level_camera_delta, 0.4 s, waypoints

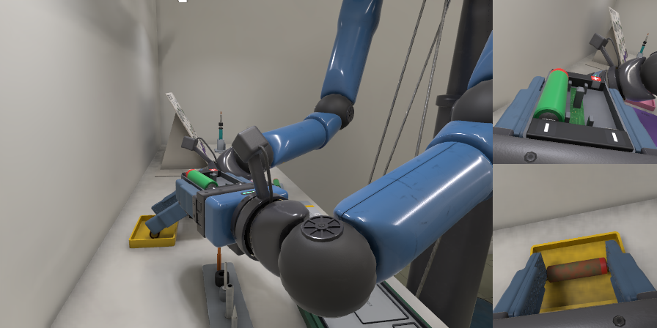R -166 242 535, -83 55 -13, -15 0 99, 64. L -52 133 400, -53 0 85, 85 0 53, 63. Base. Camera 277, 1 24 97, 100 -3 0

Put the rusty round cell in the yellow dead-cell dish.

R500501500500500500511 L500500500500500500489 B500500500
